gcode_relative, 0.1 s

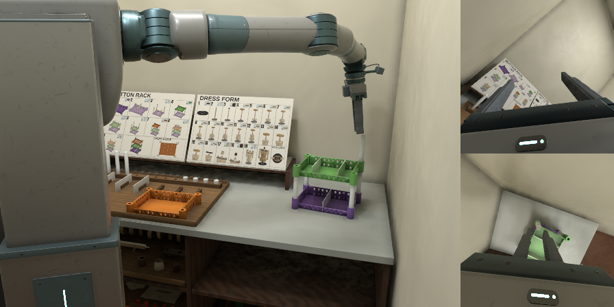R 295 -946 279, -5 -14 -99, -94 34 0, 30. L 524 67 347, 74 -56 37, -57 -25 78, 128. Base. Camera -1023 -166 624, 93 -22 -28, -23 -97 0

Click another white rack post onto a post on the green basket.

T1 G91 G1 X11.6 Y20.8 Z-2.2
